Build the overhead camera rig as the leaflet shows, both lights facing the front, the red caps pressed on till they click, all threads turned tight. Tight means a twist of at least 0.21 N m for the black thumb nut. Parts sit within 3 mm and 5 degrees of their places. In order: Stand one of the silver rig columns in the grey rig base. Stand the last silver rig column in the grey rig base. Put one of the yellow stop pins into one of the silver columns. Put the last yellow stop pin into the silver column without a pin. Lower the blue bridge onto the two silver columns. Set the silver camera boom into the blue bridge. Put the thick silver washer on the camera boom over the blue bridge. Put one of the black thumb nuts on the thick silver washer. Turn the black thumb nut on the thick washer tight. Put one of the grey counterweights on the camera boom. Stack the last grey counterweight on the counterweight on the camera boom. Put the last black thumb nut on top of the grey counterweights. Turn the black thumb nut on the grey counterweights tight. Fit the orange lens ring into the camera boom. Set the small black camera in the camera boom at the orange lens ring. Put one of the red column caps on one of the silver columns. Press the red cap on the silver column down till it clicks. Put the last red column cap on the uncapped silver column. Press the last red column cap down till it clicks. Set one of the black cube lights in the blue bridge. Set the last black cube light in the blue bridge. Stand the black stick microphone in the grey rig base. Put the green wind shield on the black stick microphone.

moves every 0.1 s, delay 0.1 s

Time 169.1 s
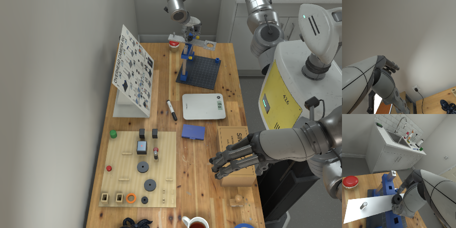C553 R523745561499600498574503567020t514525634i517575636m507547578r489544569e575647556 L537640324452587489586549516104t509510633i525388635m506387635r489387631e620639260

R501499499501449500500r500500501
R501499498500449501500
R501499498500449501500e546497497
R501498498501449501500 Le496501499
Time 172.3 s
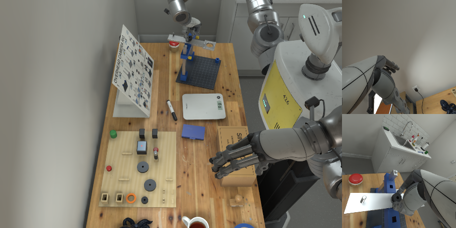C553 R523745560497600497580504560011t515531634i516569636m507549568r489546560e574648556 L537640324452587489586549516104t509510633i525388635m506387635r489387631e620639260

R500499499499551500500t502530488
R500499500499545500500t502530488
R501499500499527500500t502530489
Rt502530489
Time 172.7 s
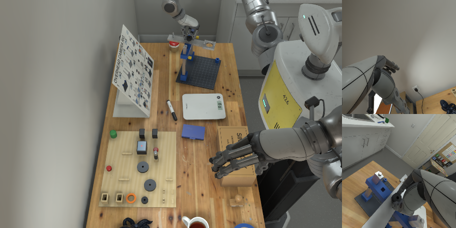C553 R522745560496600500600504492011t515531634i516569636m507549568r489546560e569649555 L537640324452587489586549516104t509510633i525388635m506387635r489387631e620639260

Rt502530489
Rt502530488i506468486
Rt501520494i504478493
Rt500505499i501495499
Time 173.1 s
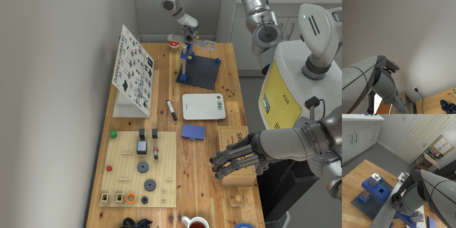C553 R522745560496600499599504485011t515531634i516569635m507549568r489546560e569650555 L537640324452587489586549516104t509510633i525388635m506387635r489387631e620639260

Rt500499500i499500500
Ri499500500
Rt500499500i500500499
Ri500500499
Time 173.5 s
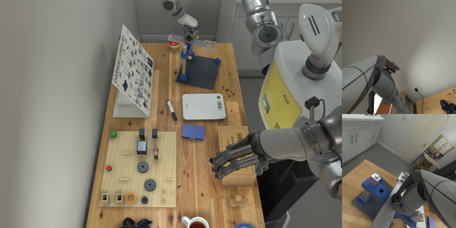C553 R522745560496600499599504484015t515529634i516571636m507549568r489546560e569650555 L537640324452587489586549516104t509510633i525388635m506387635r489387631e620639260

Rt499497500i500503500
Rt499495500i500506500m500498503r500498504
Rt499496500m500498505r500499506
Rt500499500i500502500m500498508r500499507
R502498499500494500500m500499508r500499506
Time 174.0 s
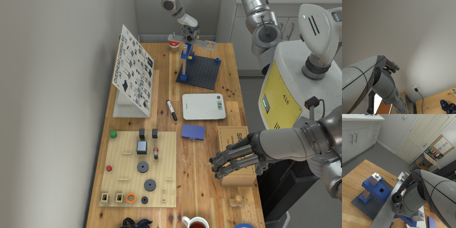C553 R522746560496600499599504484021t514525634i516577636m507547570r489545563e569650555 L537640324452587489586549516104t509510633i525388635m506387635r489387631e620639260

R502499499501475500500m500501507r500499505
R502499499501458500500m500500502r500499504
R501499498501451500500m500501502
R501498498501449500500
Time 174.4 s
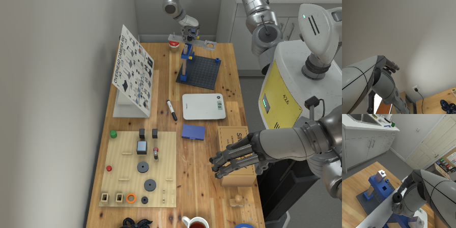C553 R523746560496600498598504517020t514525634i516577636m507547579r489544570e570649555 L537640324452587488586549516104t509510633i525388635m506387635r489387631e620639260

R502498499501449500500m500501502
R502499500502449500500
R502499500502449500500
R502499499501449500500e533494500
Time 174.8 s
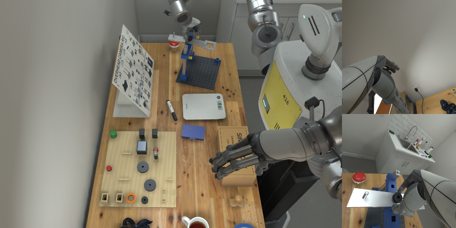C553 R523746560498600497560504580020t514525634i516577636m507547580r489544571e577646556 L537640324452587489586549516104t509510633i525388635m506387635r489387631e620639260

R501498499501450501500
R501499500501449501500e542494497
R502499500501449500500
R501499499501449501500
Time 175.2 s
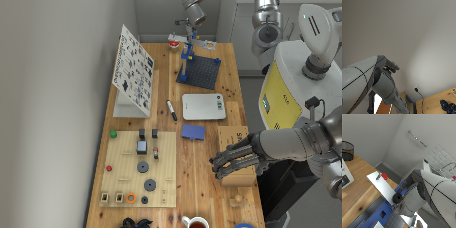C553 R523746560501600498490502599020t514526634i516577636m507547580r489544571e592643555 L537640324452587489586549516104t509510633i525388635m506387635r489387631e620639260

R501498500500449501500e537489490
R501498501500456501500 Le503499501
R501498501501474502500
R501498500500491502500
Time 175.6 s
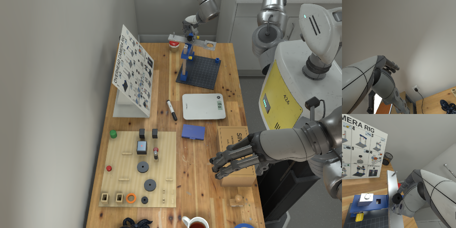C553 R523746560503600500427502569020t514526634i516577636m507547580r489544571e606639552 L537640324452587489586549516104t509510633i525388635m506387635r489387631e620639260

hold
R501499500
Rt500502500i500496500
Rt501505500i500494500
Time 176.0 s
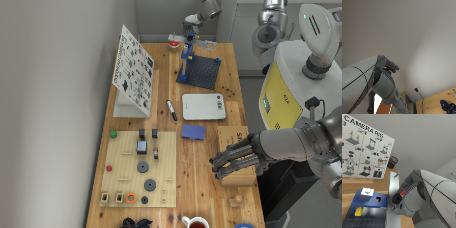C553 R523745560501600500422501563020t514526634i516577636m507547580r489544571e608638551 L537640324452587489586549516104t509510633i525388635m506387635r489387631e620639260

Ri500494500
Rt501504500i501493500
Rt501504500i500498499
Rt500508498i501491497m500500499r500500499
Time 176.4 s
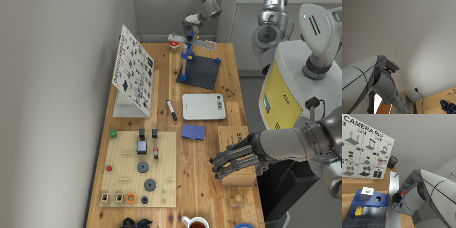C553 R523745560501600500422501563014t515529634i517571636m507547580r489544571e608638551 L537640324452587489586549516104t509510633i525388635m506387635r489387631e620639260

Rt502520494i503480493m500500497r500500497
Rt503529489i505470488
R501499499500506500500t503530489i505470488m500500496r500500497
R501499499499525500500t503530489i504470488m500500497r500500497
R501499499499542500500t503529489i502470487m500500497r500500497
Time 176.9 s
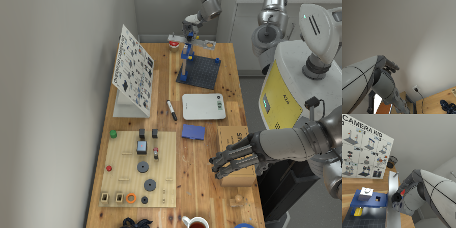C553 R523745560501600500424501565010t516532634i520569635m507547577r489544568e607639551 L537640324452587489586549516104t509510633i525388635m506387635r489387631e620639260

R501499500500550500500t504530488m500500497r500500497e467513510
R500500500500551499500t504530488i505471488m500500497r500501497
R500499500499551499500t504530488m500500497r500501497
R501499500499551499500t504530488m500500497r500501497
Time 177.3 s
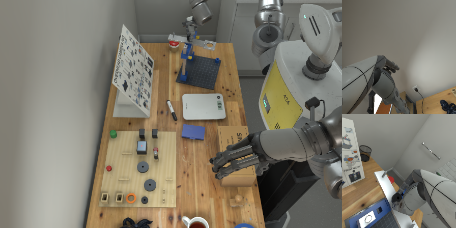C553 R523745561499600498481502598011t515531634i516569635m507548573r489544564e596643555 L537640324452587489586549516104t509510633i525388635m506387635r489387631e621639261

R502499500500551499500t504530488m500500497
R503499500500551499500t503530488m500500497r500501498
R503499499499551499500t503530488m500501498
R502499499499551500500t503530488m500501498r500502499
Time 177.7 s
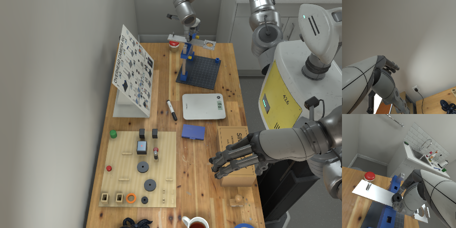C553 R523746561497600497553504585011t515531634i516569635m507548569r489545561e579646556 L537640324452587489586549516104t509510633i525388635m506387635r489387631e621639261

R502499500499551500500t503530489
R502499500499551500500t503530489
R502499499498551500500t503530489
R502499500498545500500t503530488
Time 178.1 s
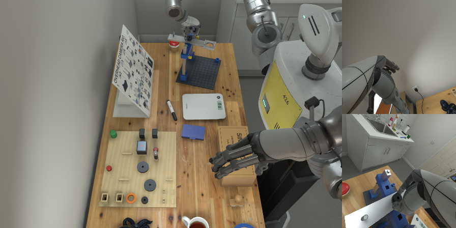C553 R523746561496600499596505526011t515531634i516569635m507549567r489547560e571649555 L537640324452587489586549516104t509510633i525388635m506387635r489387631e621639261

R502499500499526500500t503530488
R502499500500509500500t503530488
Rt503530488
Rt503530489
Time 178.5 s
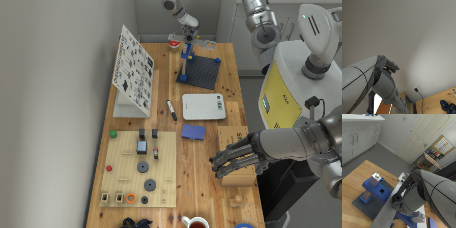C553 R523746561496600500599504485011t515531634i516569635m507549567r489547560e569650555 L537640324452587489586549516104t509510633i525388635m506387635r489387631e621639261

Rt502520494i503480494
Rt501505499i501495499
Rt500499500i500500499
Ri500501500
Rt500500499
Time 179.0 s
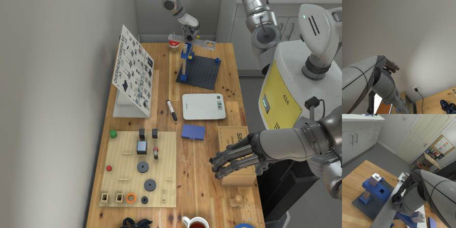C553 R523746561496600500599504485013t515530634i516570635m507549567r489547560e569650555 L537640324452587489586549516104t509510633i525388635m506387635r489387631e621639261

R501499499t500500499i500501500
Rt499497500i500503500
Rt499495500i500505499m500499505r500498504
Rt499496501i500504500m500499506r500497507
Rt500498500i500502500m500500508r500497507
